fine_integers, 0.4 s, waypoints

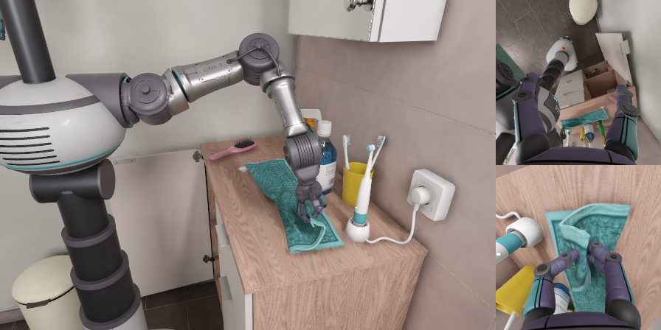R -69 -518 890, 6 -22 -97, -5 97 -23, 2, tips 0 -3 93, 8 8 98, -8 11 96. L 261 170 1263, 0 0 -100, 94 -34 0, 83, tips 0 50 96, 8 -49 97, -8 -49 97. Camera -618 -322 1290, 90 -8 -43, -10 -100 -1
-6910,-51788,88992,-909,30654,-3482,157,0,-349,9273,760,823,9764,-760,1053,9639,26128,16981,126342,25734,17965,11,8320,0,5004,9598,760,-4932,9672,-760,-4932,9672

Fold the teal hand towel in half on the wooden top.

-5449,-45893,92256,461,30951,-2574,0,0,586,8803,760,-849,8936,-760,-124,9108,26154,17001,126336,25736,17963,5,8320,0,5004,9598,760,-4932,9671,-760,-4932,9672
